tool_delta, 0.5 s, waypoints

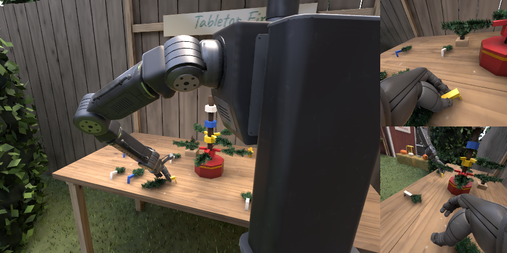R 403 429 848, -16 86 -48, -94 1 34, 45, tips 13 11 104, 20 68 105, 5 68 106, -8 34 55, -18 33 50. L -97 509 856, 48 87 13, 33 -4 -94, 8, tips 12 -26 105, 20 -46 107, 6 -47 105, -8 -36 47, -18 -35 43. Base. Camera 541, 0 29 96, 100 0 0

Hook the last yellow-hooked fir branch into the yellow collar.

R500500500499500501501t500500500i500500501m500499500r500500500l500500500 L500502503503501503511t500507500i498492500m500493500r500500500l500500500 B500500500
